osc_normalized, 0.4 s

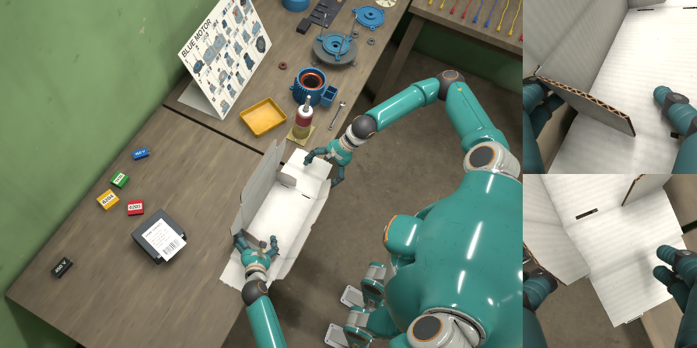R 431 -186 851, 28 38 -88, 92 -38 13, 93, tips 0 -56 145, 12 55 147, -12 54 146. L 518 100 830, 37 -79 -48, -93 -29 -25, 92, tips 0 55 146, 12 -54 146, -12 -55 147. Base. Camera 356 508 2086, 18 -43 -89, -89 -46 5

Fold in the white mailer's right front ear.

[0.230, 0.168, 0.058, 0.025, 0.106, -0.266, -0.47, 0.000, 0.000, 0.000, 0.000, 0.000, 0.000, 0.000, 0.000, 0.000, 0.000, 0.000, 0.000, 0.000, 0.000, 0.000, -0.57, 0.000, 0.006, -0.003, 0.000, 0.000, 0.000, 0.000, 0.000, 0.000, 0.000, 0.000, 0.000]
